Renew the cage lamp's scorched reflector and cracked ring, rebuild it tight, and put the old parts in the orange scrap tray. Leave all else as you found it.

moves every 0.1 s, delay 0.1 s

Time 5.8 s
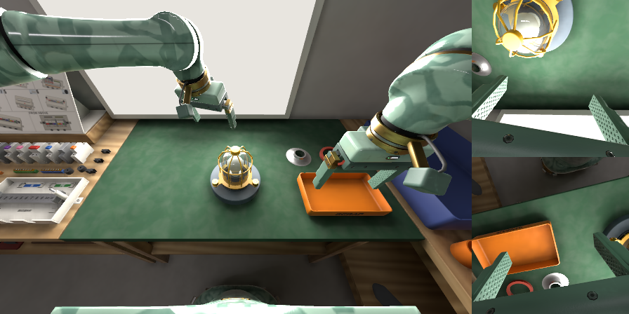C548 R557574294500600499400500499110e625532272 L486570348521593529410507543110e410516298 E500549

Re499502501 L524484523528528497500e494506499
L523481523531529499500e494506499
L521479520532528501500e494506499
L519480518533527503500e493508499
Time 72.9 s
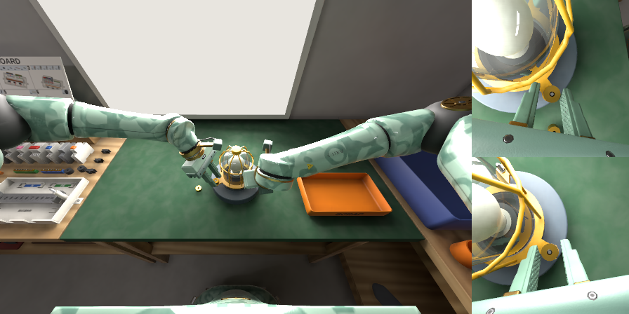C548 R516617323494590544599500514029e588541303 L483616325541590484463500407029e405536299 E500549

hold
hold
R499500499500487500471 L500500500500487500471
R498500499500473499500 L499500500500473500500
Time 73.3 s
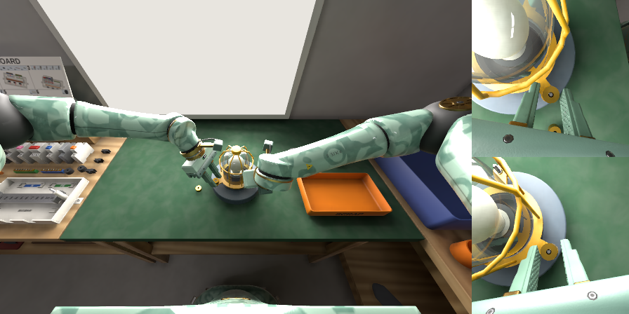C548 R516617323493590543599500516029e587541303 L483617324541590484464500407028e405536300 E500549

R499499499500465499500 L500499501501465500500
R500499499499461499500e523490489 L499499500500461500500e491491495
R500499498500460499500 L500499500500460500500e490500495
R500499498500460499500 L499499500500460500500
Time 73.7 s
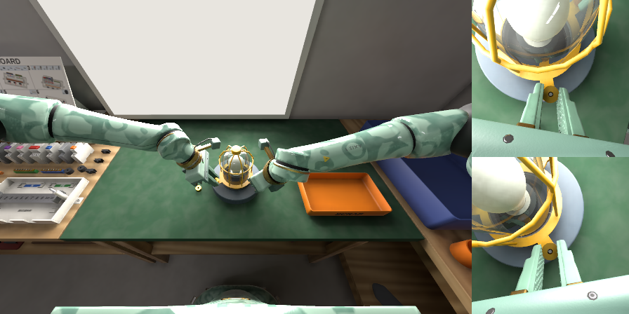C548 R516617323469590531571500570019e598538298 L483616325542590511525500403019e400533297 E500549

R501499498500460499500 L500499500500460500500
R501499499500460499500 L500499500500460500500
R501499499500460498500 L500499500500461500500
R501499500501461499500 L500499499500461500500
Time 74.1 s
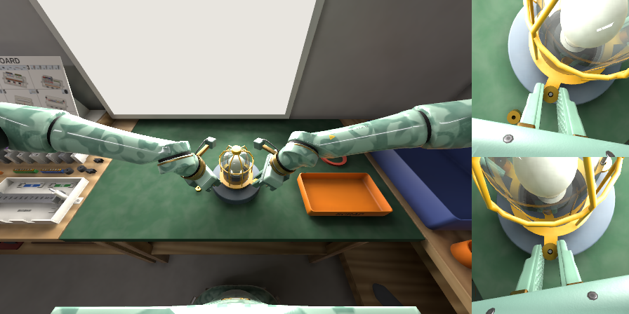C548 R515617322457590510526501597019e600534297 L483616325531590531570501429019e401536297 E500549

R501499500501463499500 L500499499500462500500
R502499500501466499500 L500499499500465499500e523505510
R501499500501474499500 L500499499500473499500
R501499501501497499500 L500499499500497500500
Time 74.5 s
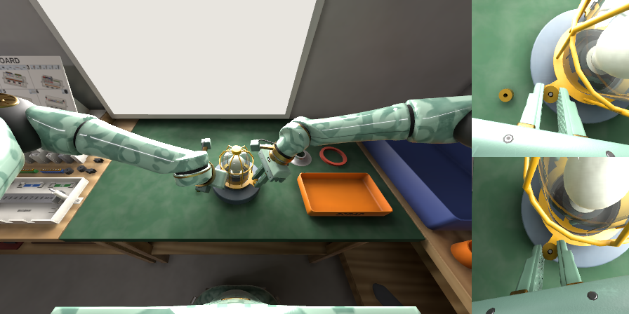C548 R515616322457590487473501596019e597535298 L483616325510590543597500476019e409539301 E500549

R501499501501520500510 L501499499500521500510
R501499502501533500500 L501499498500533500500
R501499501501538500500e508491495 L500500498500537500500
R500499500500538500500 L500500499499538500500
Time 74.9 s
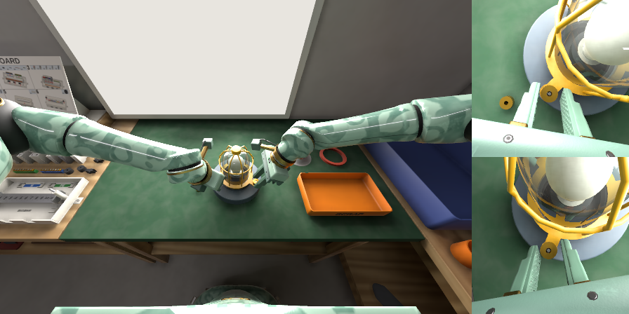C548 R516616323456590502504500600029e598533298 L483616325523590537585501447029e405539300 E500549

R500500499500538501500 L500499500499538500500e488486493
R500500500500538501500 L500499500500538499500
R500499500500539501500 L500500499500538499500
R500499501501539500500 L500500499500538500500
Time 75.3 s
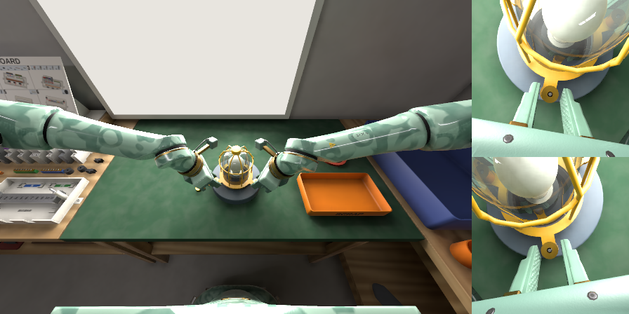C548 R516617323464590525557500582029e599534297 L483616325540590518542500409029e399534297 E500549

R500499501501539500500 L500499499500539500500
R500500501501538501500e478507511 L501499499500539500500
R500500500501536501500 L501499498499536500500
R501499500500530500471 L500499498499530500471
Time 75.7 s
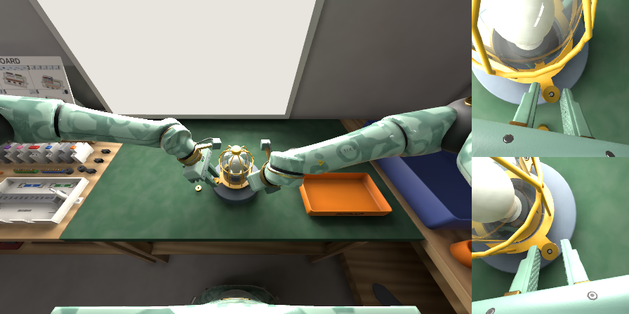C548 R516617323486590542595500530029e590539302 L483616324542590491479500402029e403535298 E500549

R501499499500507500500 L500499499500508499500
R500500499500483499500 L500500500501483500500
R500500499500468499500 L500500500501468500500
R500500499500461499500e523490489 L500500500500463500500e490493494
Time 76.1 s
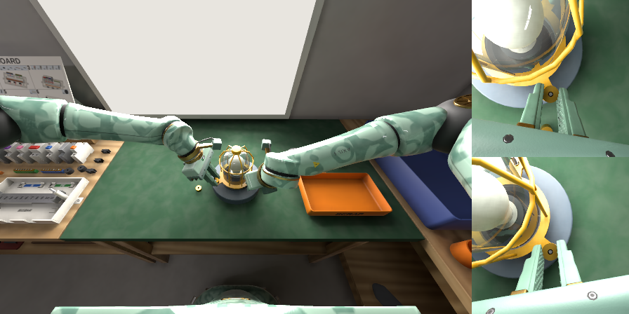C548 R516617323483590541593500537019e590540302 L483616325543590494487500401019e402535298 E500549

R501500499499459499500 L500500499500461500500e489506494
R501500499500458499500 L500500499500459500500
R502500499500459498500 L500500499500459500500
R502500499500461498500 L500500499500461500500
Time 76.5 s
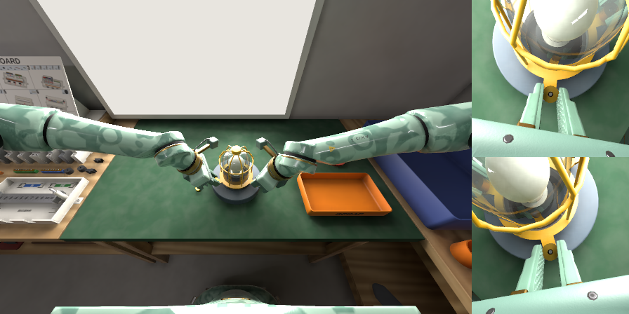C548 R515616323462590523553501585019e599535297 L483616325538590521546501411019e399536296 E500549

R502500500501462499500 L500500499500462500500
R502500500501462499500 L500500499499462500500e516508509
R502500500501463498500 L500500499500463499500
R502500501501466499500 L500500499500465500500e523503511
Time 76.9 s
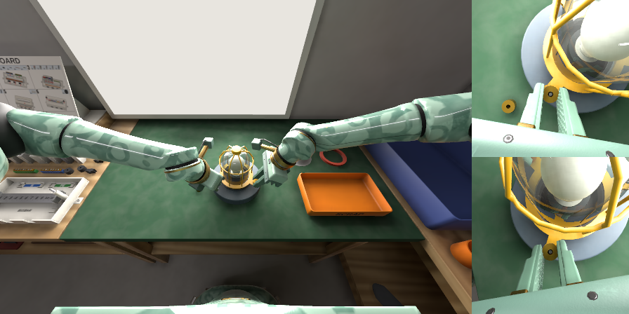C548 R515616322456590498498501600019e598532298 L483616325521590539588501452019e403540299 E500549

R502500501501472499500 L500500499499472500500
R502500501501495499500 L501500499499495500500
R502500502501519500510 L501500498499519500510
R502500502501531500500 L501500498499532500500
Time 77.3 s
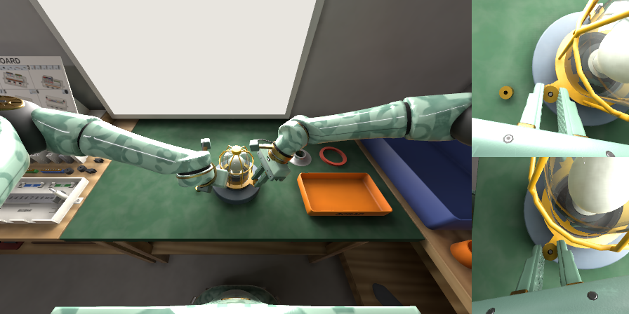C548 R515616322457590489476501597019e596534299 L483616325512590542596500473019e410541302 E500549

R502500502501536500500e507490495 L501500498500537500500e477493489
R500499501501538500500 L500499499500538499500
R500499499500538500500 L500500499499538500500
R500499500500537501500 L500500500500537500500
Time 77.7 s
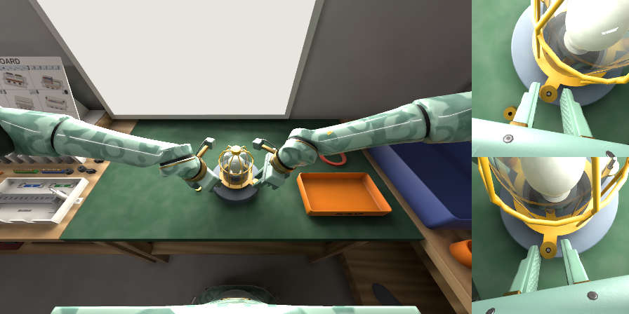C548 R516617323459590513530500595029e598531298 L483616325532590530567500426029e401538298 E500549

R500500501501539501500 L500499500500538499500
R500499501501541501500 L500499499500540500500
R500499501501541501500 L500499499500540500500
R500500501501540500500e477507512 L500500498499540500500
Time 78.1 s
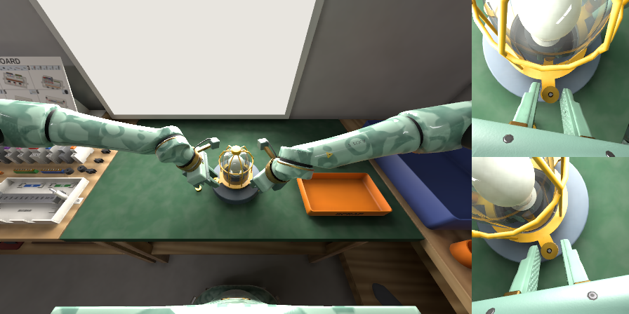C548 R516617323473590534578500562029e597535299 L483616325543590507515501401029e399534297 E500549

R500500500500536500500 L500500498499537500500
R500499500500530500471 L501499498500531499471
R501499499500508500500 L501499498500508499500
R501499499500483500500 L501499500500483500500
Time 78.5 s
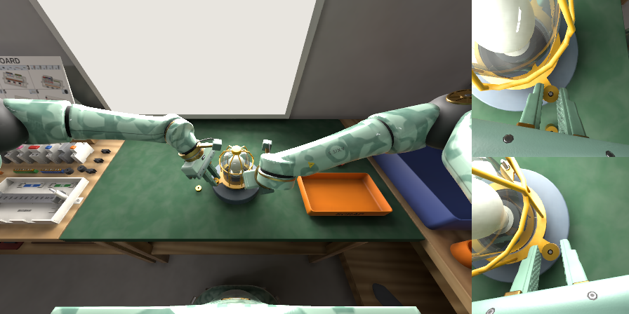C549 R516617323490590542598500522019e588538303 L483616324542590487471500404019e403537298 E500549

R500499499500468499500e521493491 L501499500501468501500
R500500499500462499500 L501499500501463500500
R501500499500460499500 L501499500500462499500e493494496
R501499499500460499500e514484492 L501499499500462500500
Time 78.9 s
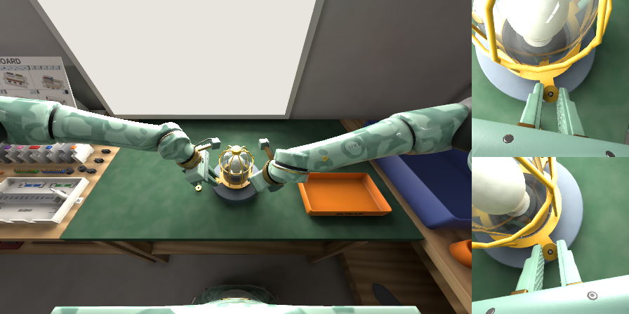C548 R516617323472590534578500563019e595537300 L483617325543590507516501401019e400534297 E500549

R502500499500461499500 L500499499500462500500
R502500499500462499500 L500499499500463500500
R502500500500463499500 L500499499500463500500
R502499500501463499500 L500499499500463500500
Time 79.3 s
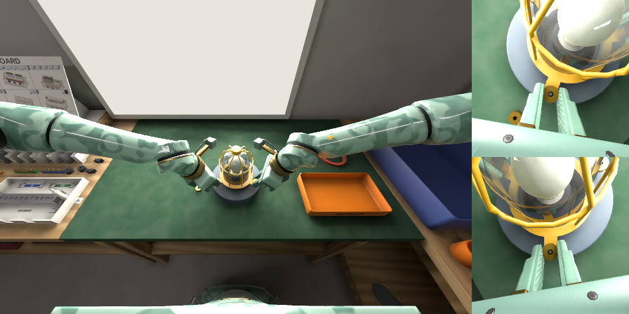C548 R515617322457590512529501596019e598531297 L483616325532590530568501426019e401535297 E500549

R502500501501463499500e499512502 L500499499500463500500
R502500501501465499500 L500499499500465499500
R502500501501469499500 L501499499500469500500
R502499501501488499500 L501499499500487500500
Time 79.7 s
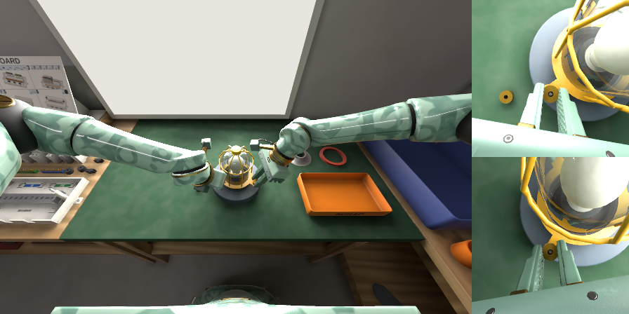C548 R515616322457590488476501597019e597534298 L483616325512590542596500472019e408539301 E500549

R502500502501513500510 L501499499500513499510e491496496
R502500502501529500500e511494494 L501499499500530500500
R502499502501536500500e510494494 L501500499500536500500
R501499501501538500500 L500500499500538500500
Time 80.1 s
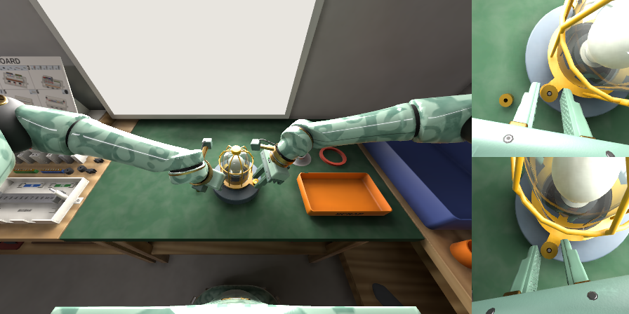C548 R516616322456590498498501600029e597533298 L483616325521590538587500452029e406538300 E500549

R499499500501538500500 L499499499500538500500
R500500499500539500500 L500499499499538500500
R500499501500539501500 L501500499499538500500
R500499501501539501500 L501499499500538499500
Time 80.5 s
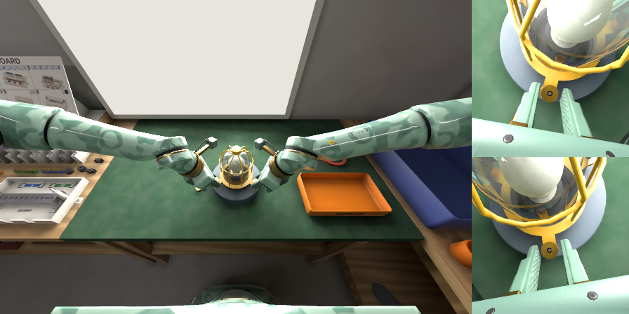C548 R516617322464590522553500585029e599533297 L483616325538590520547500412029e400534297 E500549

R500499501501539501500 L500499499500539499500
R500499501501538501500 L500499499500538500500
R500500500501537500500e476505512 L501500498500537500500
R501500500500534500500 L500500498500534500500
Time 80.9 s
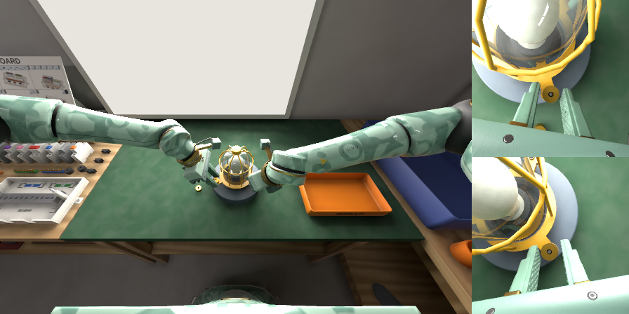C548 R516617323484590541594500535029e591539301 L483616324543590494484500401029e402534298 E500549

R500499500500524500500 L500499498500525500500
R500500499500511500500 L500499499500512500500
R501500499
hold
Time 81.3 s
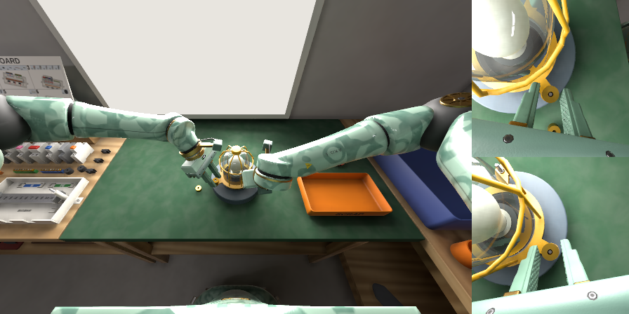C548 R516617323494590543599500513029e586540303 L483616324540590484462500407029e404536299 E500549

hold
R500499499500487500471 L500499500500487500471
R499499499500473500500 L500499500500474500500
R499499499500466500500e522493490 L500499500500466500500
R500500499500462499500 L500499500500462500500e490493494
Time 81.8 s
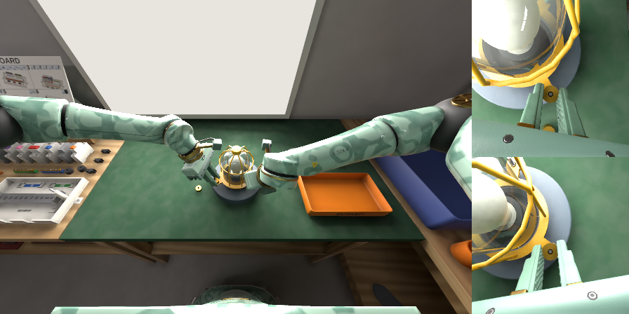C548 R516616323485590541594500533019e591539302 L483616324543590492481500402019e402535298 E500549

R500500499500460499500 L500499499500460500500e489507494
R501500498500458499500 L500499499500459500500
R501500498500459499500 L500499499500460499500
R501500499500461499500 L500499499500461499500
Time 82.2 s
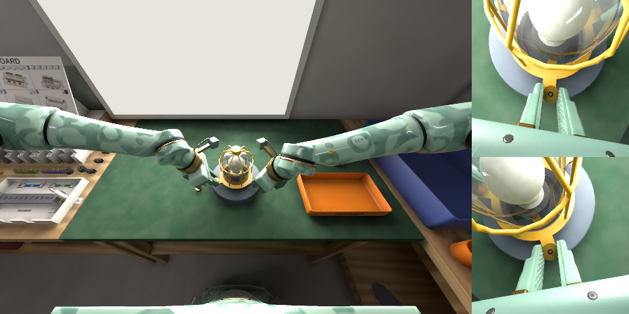C548 R515616322464590525559501581019e599535297 L483616325539590518540501408019e399536296 E500549

R501500499501462498500 L500499499500461500500e512508507
R502500500501463498500 L500499499500462500500
R502500500501463498500 L500499499500463500500e521505511
R502500500501466499500 L500499499500466500500
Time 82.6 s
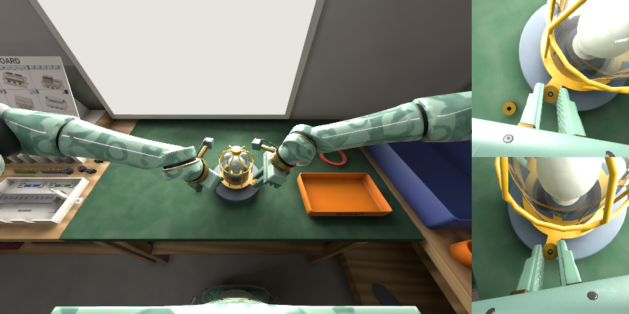C548 R515616322456590498496501600019e597532298 L483616325520590539588500453019e406540300 E500549

R501499501501475499500 L500499499500474500500
R501499501501498499500 L501499499500497500500
R501499502501521500510 L501499499500521500510
R501499502501532500500 L501499498500533500500e478494490
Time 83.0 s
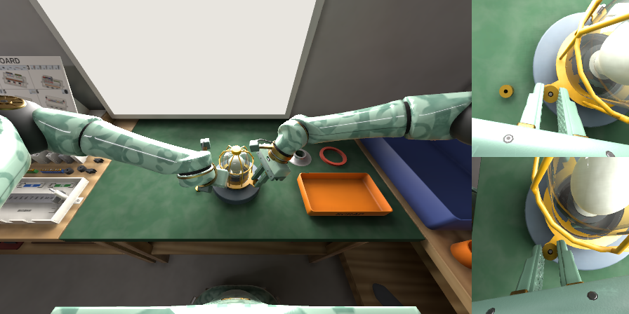C548 R515616322458590488472500596019e595533299 L483616325510590543597500476019e409541301 E500549

R501499500500535500500e505492496 L500499499500535500500
R500500499500536500500 L500500500500536499500
R500500500500537500500 L500500500499536499500
R500500500500538501500 L499499500500537500500
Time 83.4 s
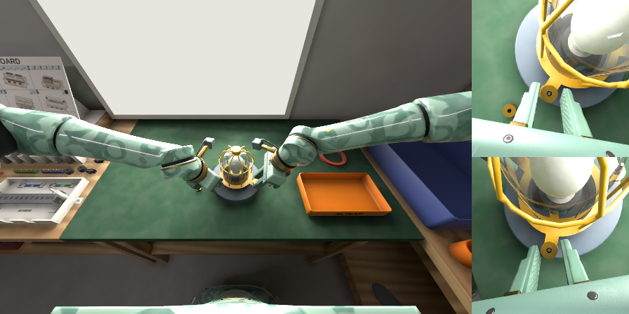C548 R515616322458590510523500597029e598530298 L483616325530590532572500431029e401538297 E500549

R500500500501539501500 L500499499500539500500
R501499501501540501500 L500499499500540500500
R500499501501541500500 L500499499500540500500
R500499501501540500500e476507512 L500500498500540500500
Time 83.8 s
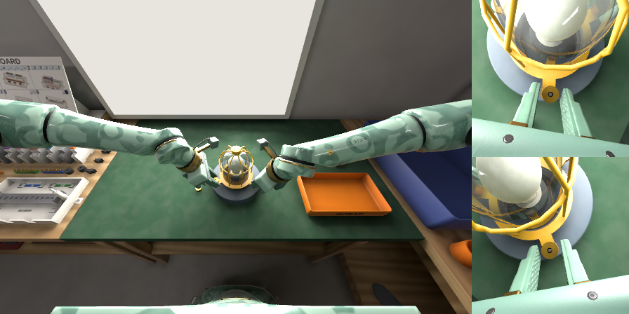C548 R516617323470590532573500568029e597535299 L483616325542590510522500402029e399534296 E500549

R500499500501537501500 L501500498499537499500
R500500500500530501471 L501499498499530499471
R501500500500508500500 L501499498500508500500
R500499500500483499500 L500499500501484500500
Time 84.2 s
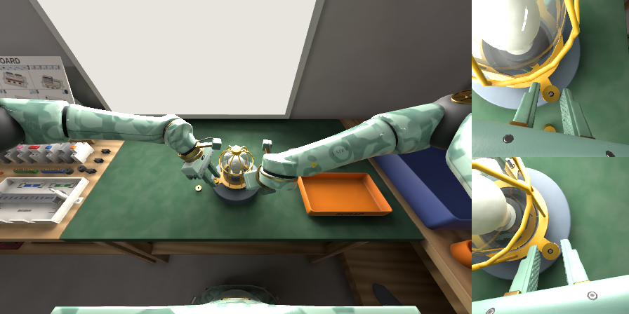C548 R516616323491590543598501520019e588538303 L483616324542590486469499405019e403537299 E500549

R500499500500467499500e521492491 L500499500501469500500
R500499499500461499500 L500500500500462500500
R500499499500461499500 L500499500500461500500
R501499499500461499500 L500500500500462500500e499498499
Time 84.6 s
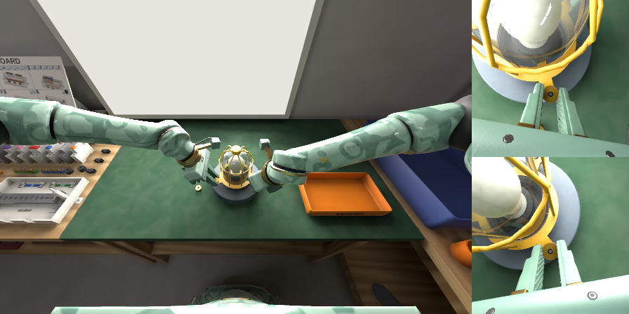C548 R516616323474590536582501557019e595536300 L483616325544590504509500400019e400533297 E500549

R501500499500461498500 L500500499500462500500
R501500499500461498500 L500500499500461500500
R501499500501462499500 L500499499499463500500
R501499500501463499500 L500499499499463500500
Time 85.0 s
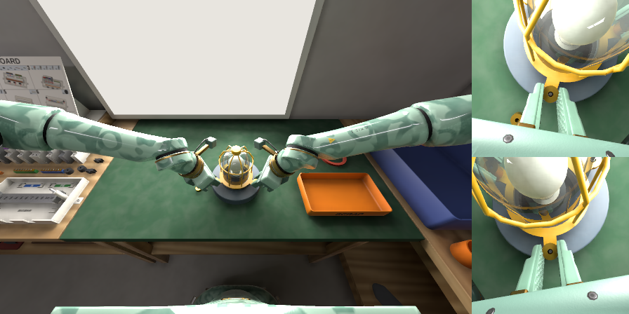C548 R515616322459590515536501593019e598531297 L483616325534590528563501422019e400535297 E500549

R501499501501463499500e497511503 L500499499500463500500
R502499501501465499500 L500499499500465500500
R502499501501468500500 L500499499500469500500
R501499501501487500500 L501499499500487499500e510500504
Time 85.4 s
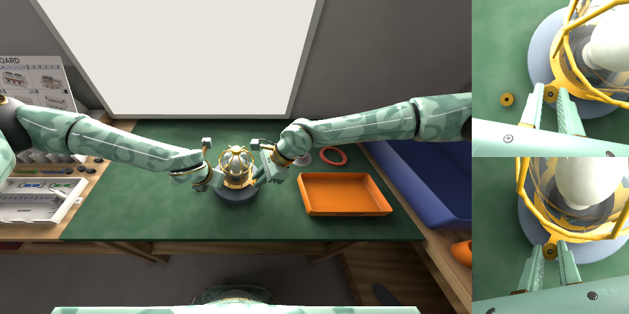C549 R515616321457590491482501598019e597533298 L483616325514590541594500466019e408539301 E500549

R501499502502513500510 L501499499500513500510
R501499502501529500500 L501499499500530500500
R501499501501536500500e510494494 L500500499500536500500
R500499501501538501500 L500500499499537499500
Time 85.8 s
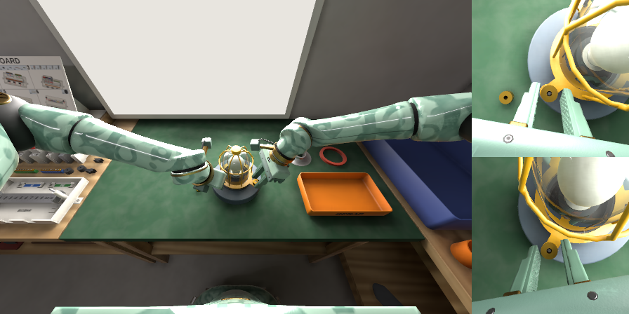C548 R515616322457590496491500600029e597532298 L483616325518590540591501458029e406538300 E500549

R500500500500538501500 L500500499499538499500
R500500500500538500500 L500499499500538500500e493486495
R500499500501539501500 L500499499500538500500
R500499501501539501500 L501499499500538499500
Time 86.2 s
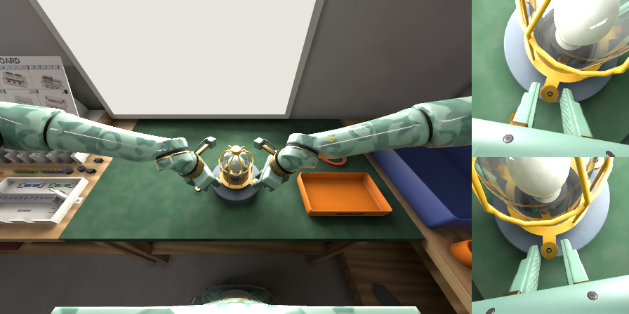C548 R516616322462590520546500589029e599533297 L483616325537590523553500415029e400534297 E500549

R500499501500539501500 L501499499500539499500
R500500501501539501500e479507511 L500500499500539500500
R500500500501537500500 L500500498500537500500
R501499500500534500500 L500499498500534500500
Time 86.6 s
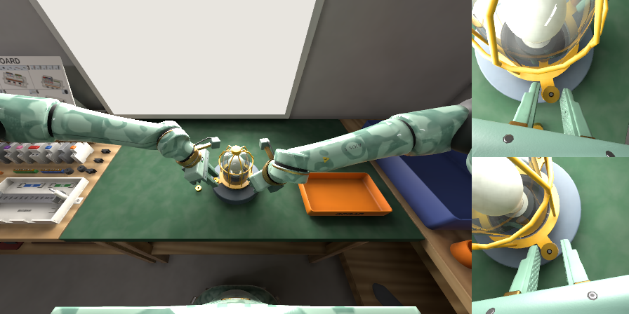C548 R516616323479590539588500548029e594538300 L483616325544590499497500400029e401533297 E500549

R501499500500518500471 L500499498500518500471
R500500499500492500500 L501499499500493500500
R500500499500472499500 L500500500500473500500
R500500499500463499500 L500500500500464500500
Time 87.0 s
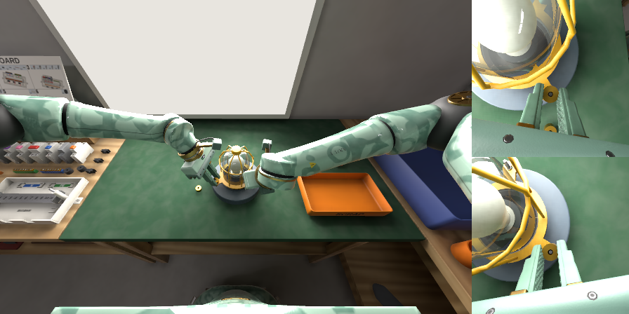C548 R516616323488590542596500527019e589539302 L483616324542590489475500403019e403535298 E500549

R501500499500460499500 L500500499500461500500e490500494
R501500499500459499500 L500500499500460500500e488512494
R501500499500459498500 L500500499500459500500
R502500499500460498500 L500500499500460500500
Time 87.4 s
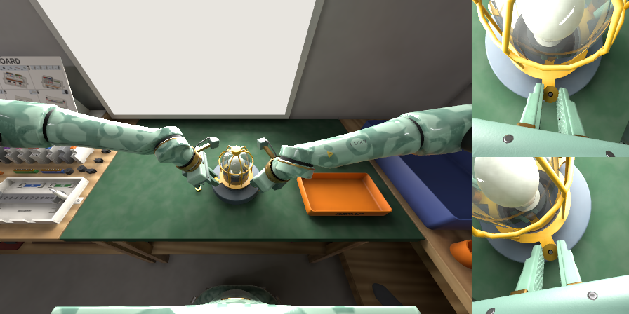C548 R515616323466590528565501576019e599536298 L483616325541590515533501406019e398535296 E500549

R502500500500461499500 L500500499500462500500
R502500500501462499500 L500500499500462499500e514506508
R502500500501462499500 L500500499500462499500
R502500501501463499500 L500500499499464500500
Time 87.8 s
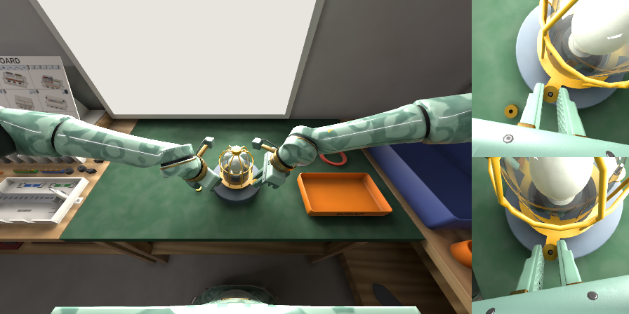C548 R515616322456590501504501600019e598532298 L483616325523590538585500447019e404539299 E500549

R502500501501467499500 L500500499499467500500
R502500501501485499500 L501500499500485500500
R502500502501510499510 L501500498499510500510e492498497
R502500502501528500500 L501500498499528500500
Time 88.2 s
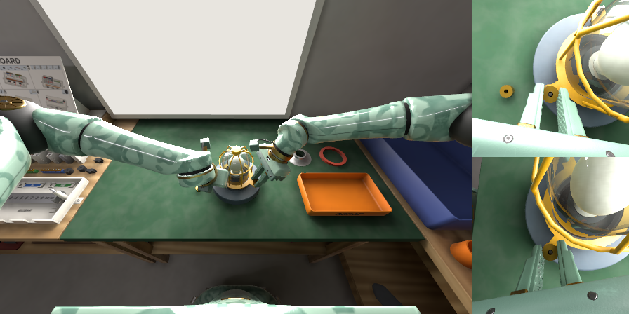C548 R515616322458590487473501596019e596534299 L483616325510590543597500476019e408540301 E500549

R502500502501535500500 L501500499500536500500e478492490
R500498501501538501500e503491497 L500499500500539499500
R499498499500538501500 L499499499500538499500
R500499499500537500500 L500499499500537500500
